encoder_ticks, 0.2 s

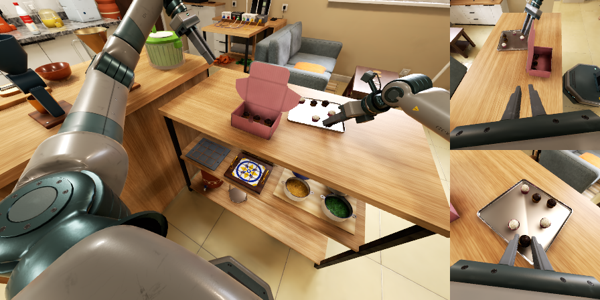R joints 85 24 -81 77 -102 62 11, 814 -31 25, 42 39 -82, 69 -73 0, 32. L joints 88 55 -47 61 -76 107 -56, 679 469 214, 20 -58 -79, -94 -33 0, 20. Torso joints 538. Base. Camera 123 45 442, 57 37 -74, 54 -84 0
3019,2318,1132,2928,886,2751,2170,32,3044,2675,1513,2742,1181,3263,1411,20,538,0,0,2048

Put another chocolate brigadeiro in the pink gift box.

3047,2318,1136,2958,884,2781,2219,30,3044,2676,1513,2742,1181,3263,1412,20,538,0,0,2048
